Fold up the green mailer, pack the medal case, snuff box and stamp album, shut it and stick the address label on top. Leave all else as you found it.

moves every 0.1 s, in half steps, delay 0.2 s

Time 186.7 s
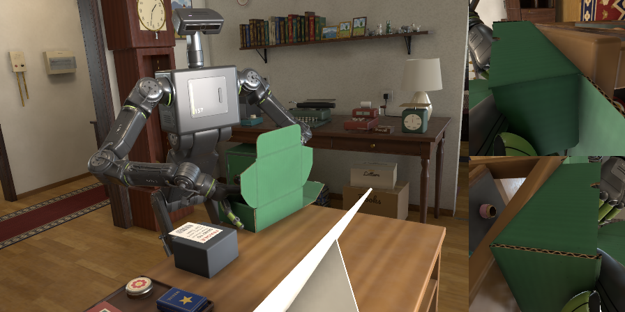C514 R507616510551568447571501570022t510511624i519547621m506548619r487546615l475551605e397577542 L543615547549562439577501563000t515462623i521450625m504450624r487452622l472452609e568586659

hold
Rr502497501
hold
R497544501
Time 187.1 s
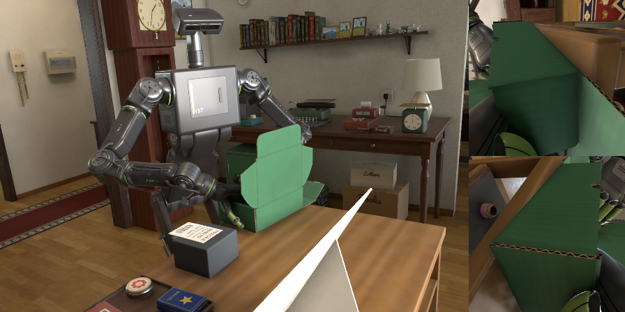C514 R507616509551568447571501570022t510511624i521548620m506547619r488546615l475551605e397577542 L543615547549562439577501563000t515462623i521450625m504450624r487452622l472452609e568586659

R497546501496496490500
hold
R497548501
hold
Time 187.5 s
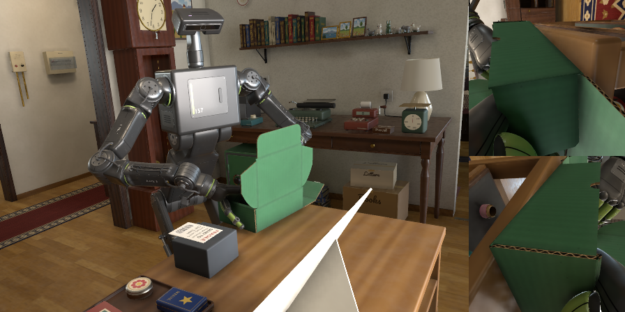C514 R507616510552568448571501571022t510511624i521548620m506547619r488545616l475551605e397577542 L543615547549562439577501563000t515462623i521450625m504450624r487452622l472452609e568586659

hold
R497534501 Lr501503499l500501500
R498520504502498486500
R498508504
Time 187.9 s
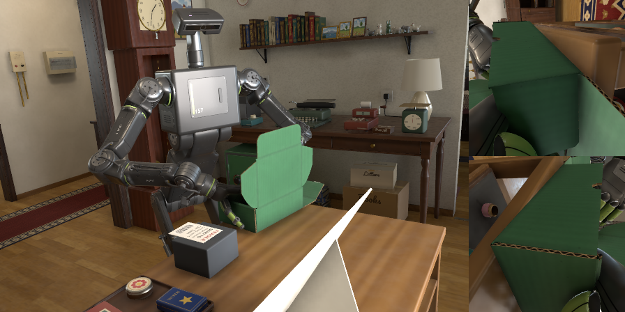C514 R507616509551568447570502571022t510511624i521548620m506547619r488545616l475551605e398577542 L543615547549562439577501563000t515462623i521450625m504450624r487452622l472452609e568586659

R499500502i499500501r498502498
R499498502r497505499
R499498502498498490500r497506500
Rr499501500
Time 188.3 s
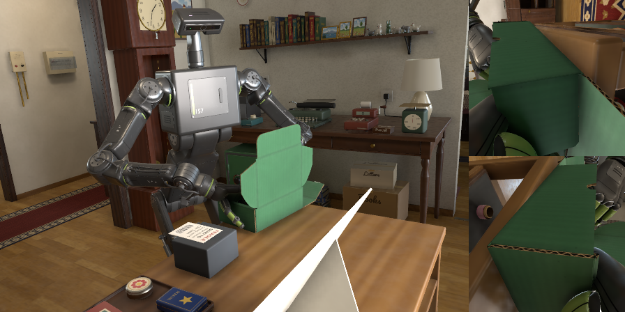C514 R507615510554567448570498571022t510510624i520548621m506547619r487546615l475551605e396577543 L543615546549562439578501563000t515462623i521450625m504450624r488452622l472452609e568586659

Rr501497500
R501508503r502496499
R499512502
R499512502
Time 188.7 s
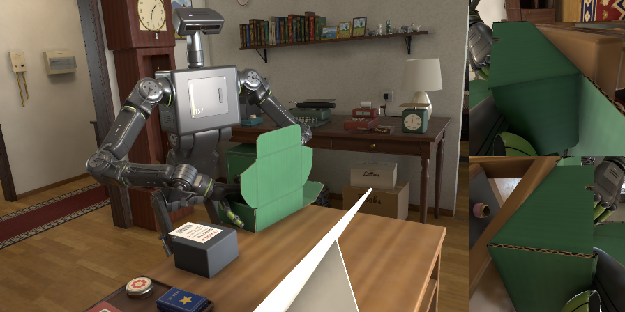C514 R507614510556565448570497571022t510511624i520548621m506547619r486548616l475551605e395578544 L543615546549562438578501563000t515462623i521450625m504450624r488452622l472452609e568586659

hold
R501502498500500500500 L500502500500500500500
hold
L501506498
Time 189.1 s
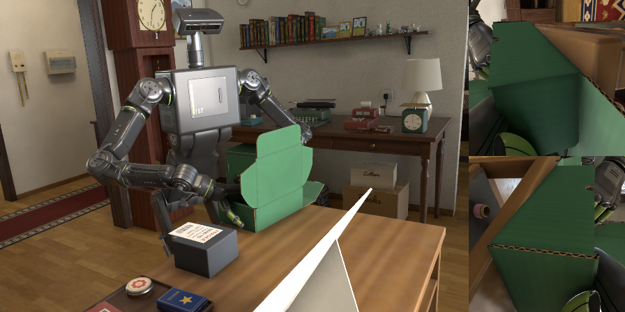C514 R506615510555566449570496571022t510511624i520548621m506547619r487547615l475551605e396578544 L543615547549562439577501563000t515462623i521450625m504450624r488452622l472452609e568586659

Rr501499500
R501504503r501498501
Rm501500500 Lr500504498l502501499
R499506502r500497500
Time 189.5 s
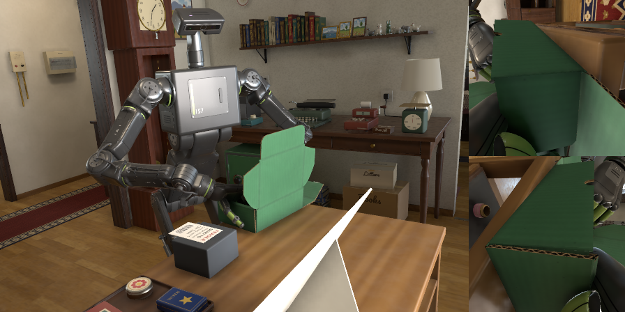C514 R507614509555566449570496571022t510511624i520548621m506547619r488547615l475551605e396578543 L543615546549562439577501563000t515462623i521450625m504450624r488452622l472452609e568586659

R500514500501500503500r500498499 L504518502499502497500
R500524500 L506526502498504495500
R500532500501502503500 L506526502r501502499
R500538500 Lt505468483i498518490m501506496r502505497
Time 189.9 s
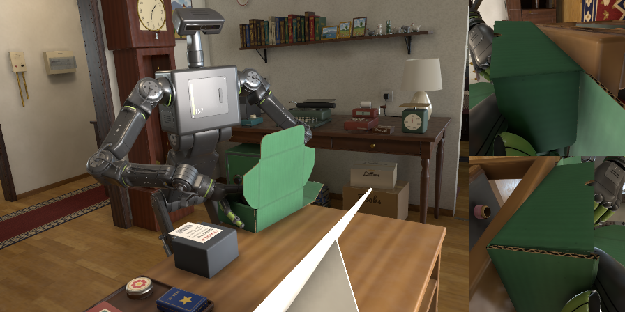C514 R507615510555566449570496571022t510511624i520547621m507548619r487545616l475551605e396578543 L543615546549561438578501563000t515462623i521450625m504450624r487453622l472452609e568586659

R500548500m499500500r500501499
R501556498r500502498 L504526500
R501556498r500502498
hold
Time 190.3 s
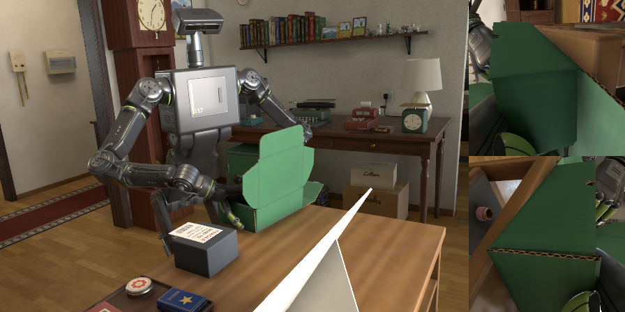C514 R506616510553569450571497570022t510511624i520547621m506548619r487546615l475551605e397578543 L543615546549561438578500562000t516461623i521449625m505450624r487452622l473452609e569585659

Ri499499500r501499499
Ri499498499m500499499r501497500
hold
hold
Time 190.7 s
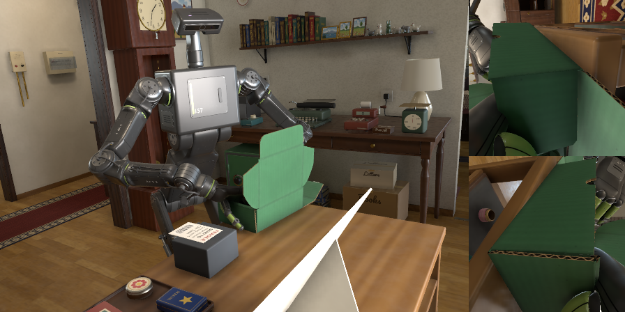C514 R506617510550571451572497570022t510511624i519548621m506548619r488548614l475551605e398577542 L543615546549561438578500562000t516461623i521449625m505450624r487452622l473452609e569585658

R502546501492498488500i501499500m500499500r500498501
R502536501m500498500
R502528501495498487500i501499499r500497500
R502522501m500497499r500496499
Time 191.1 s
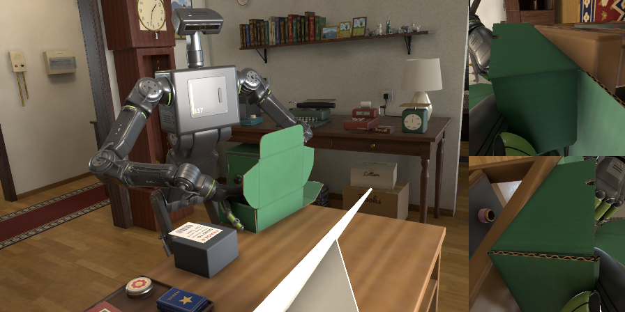C514 R506617510551571451571497570022t510510624i519548621m506548619r487547616l475551605e398577542 L543615546549561438578500562000t516461623i521448625m505450624r487452622l473452609e569585658

R500518500i500499498r500496498
R500518500m500498498r501497497
R500516500
hold
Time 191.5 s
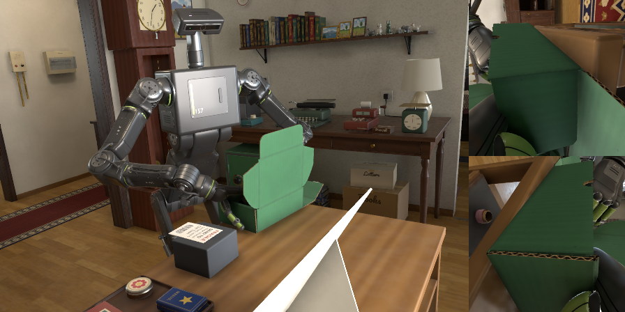C514 R507616510553570452571495571021t510510624i520546619m506546619r486546616l474550605e398578542 L543615546549561438578501562000t516460623i521448625m505450624r487453621l473452609e569586658

hold
hold
R500518500493500495500
R498518499
R498518499493500497500
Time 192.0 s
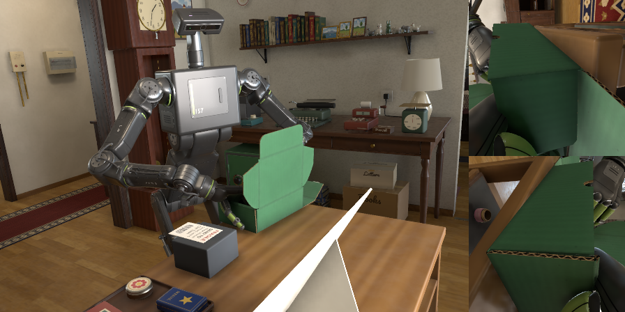C514 R507616510554569452570495571021t510510624i520546619m506546618r487546615l474550605e397578543 L543615546549561438578500562000t516460623i521448625m505450624r487453621l473452609e569586659

hold
hold
R498516499
hold
hold
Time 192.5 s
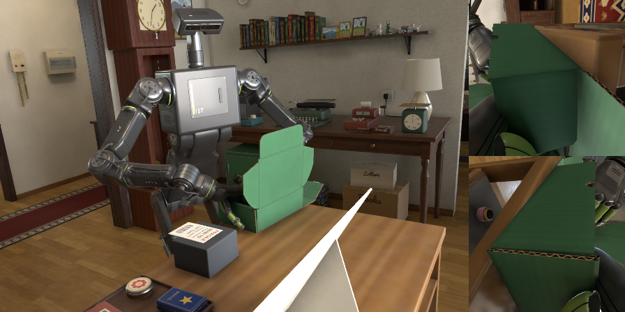C514 R507616510553569451570497571021t510510624i520546619m506546618r487546615l474550605e397578543 L543615546549561438579500562000t516460623i521448625m505450624r487453621l473452609e569585659

R498518499493502495500
R498518499493502497500
hold
R498518499493500497500
R496516498
Ri499501501m500501500r501500500
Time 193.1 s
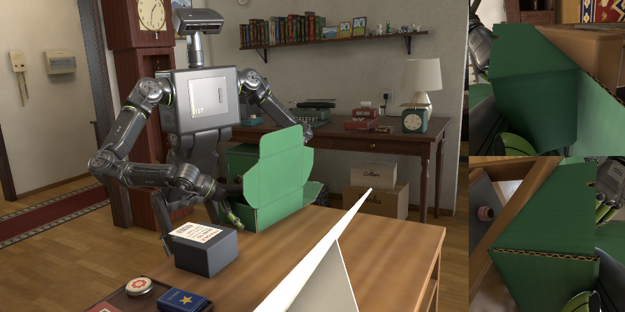C514 R507616510552569450570498571022t510510624i520547619m506547618r486546615l474550605e397577542 L543615546549561438579500562000t516460623i521448625m505450624r487453621l473452609e569585659

Ri499499501m499501501
Ri499497500m499501501r501500500
R498518499495502496500i500496500r501500499
Ri500497500r501499499
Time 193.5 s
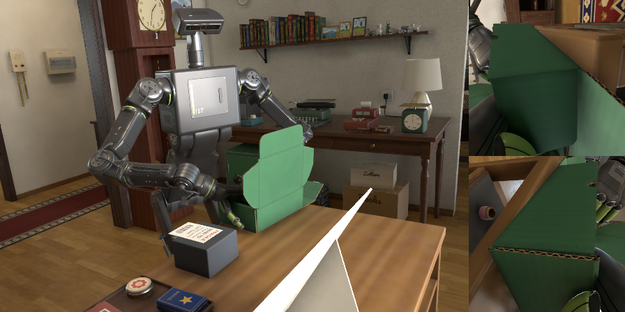C514 R506616509552569450570499571022t510510624i519547620m505548619r487547615l475551605e397577542 L543615546549561438579500562000t516460623i521448625m505450624r487453621l473452609e569585659

Ri501498500m501499499r501498498
Ri501498499
R498518499494500498500
R496518498492500499500
hold
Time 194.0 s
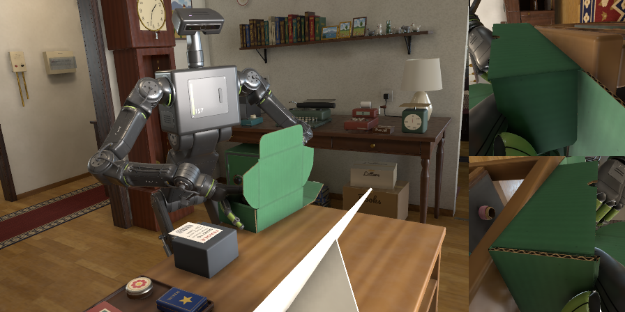C514 R507616509552569449570499571022t510510624i519547622m506548619r488547615l475551605e397577542 L543615546549561438579500562000t516460623i521448625m505450624r487453621l473452609e569585659

R496518498494502498500
hold
hold
hold
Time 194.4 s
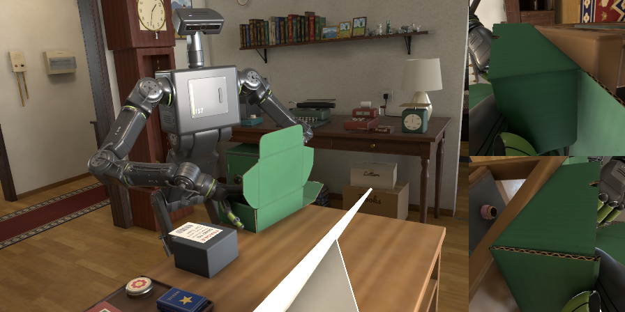C514 R506616509552568448570501571023t510510624i520547622m506548619r488547615l475551605e397577542 L543615546549561438579500562000t516460623i521448625m505450624r487453621l473452609e569585659

hold
R496518498494502500500
hold
R497518497492500499500
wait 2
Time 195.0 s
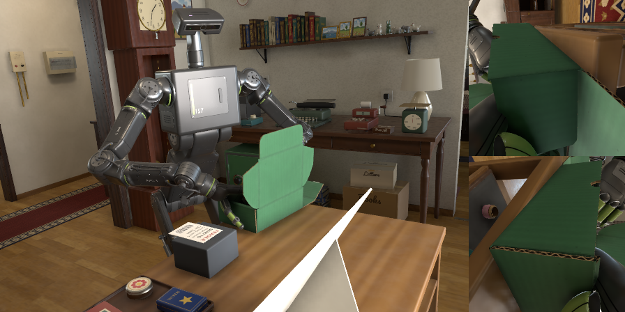C514 R506616509551569448570502571023t510510624i520547622m506548619r488547615l475551605e397577542 L543615546549561438579500562000t516460623i521448625m505450624r487453621l473452609e569585659

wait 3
R496518498494502500500
hold
R495518496494502500500
hold
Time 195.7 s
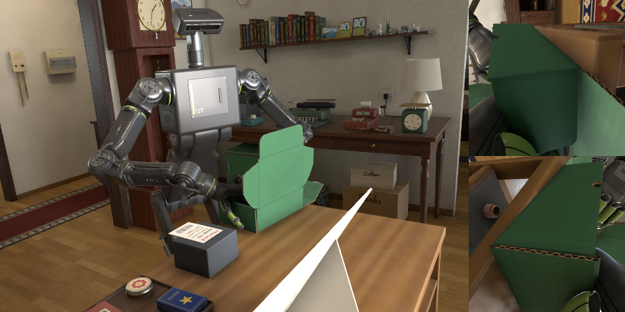C514 R506616509550568447570504571023t510510624i520548622m506548619r488547615l475551605e397577542 L543615546549561438579500562000t516460623i521448625m505450624r487453621l473452609e569585659

hold
Ri499499498m499498499r499499501
Ri499500499m499497499
Ri499500498m499496498r499498501
Ri500498497m500495497r500497500
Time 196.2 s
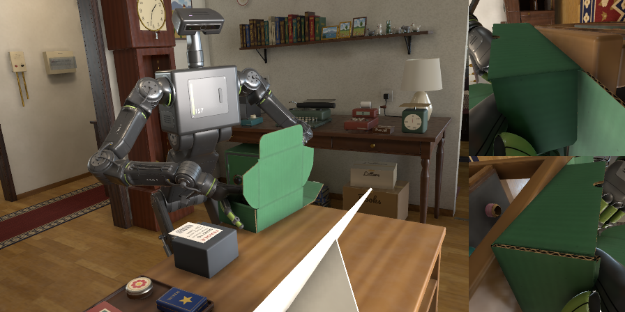C514 R506616509550568447570504571024t510510624i519549621m506549619r487547615l475551605e397577542 L543615546549561438579500562000t516460623i521448625m505450624r487453621l473452609e569585659

Ri501496497m500494497r501496498
Ri501494498m500493496r502495496
hold
Ri500500501m499500500r501500499
R497516497i499503502
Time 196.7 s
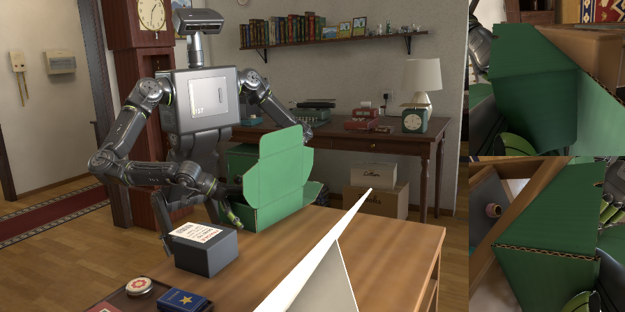C514 R506616509550568447570505571022t510510624i520547620m507548619r486546616l474550605e398577542 L543615546549561438579500562000t516460622i521448625m505450624r487453621l473452609e569585659

Ri498505503m499502500r501501499
Rm499501500
R498516499i499501501r502499499
Ri501499499m500498499r501497499
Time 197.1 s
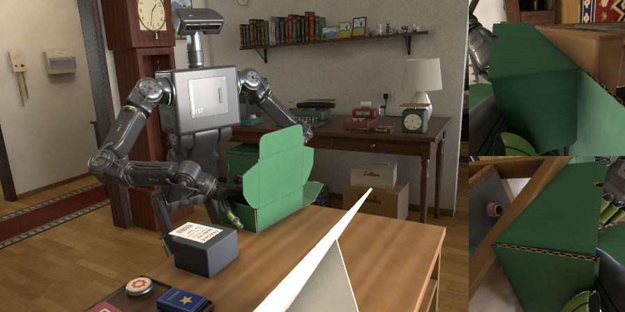C514 R506616509549568446570505571023t510510624i519549621m506548619r487547615l475551605e397577542 L543615546549561438579500562000t516460623i521448625m505450624r487453621l473452609e569585659

Ri501498498m500497499r501496499
hold
Ri500499499m500499500r499499500
R498518499i501498499
R498524499i501497499m501499499r499499499
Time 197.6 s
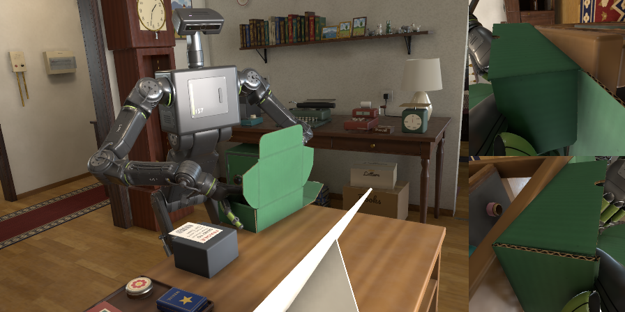C514 R506616509549568446570505571023t510510624i519548621m505548619r488546615l475551605e397577542 L543615546549561438579500562000t516460622i521448625m505450624r487453621l473452609e569585659

R498530499i501496499
R498534499m501498498r501498498
R496538498i499497499m500498499
R496540498m499498499r502497499
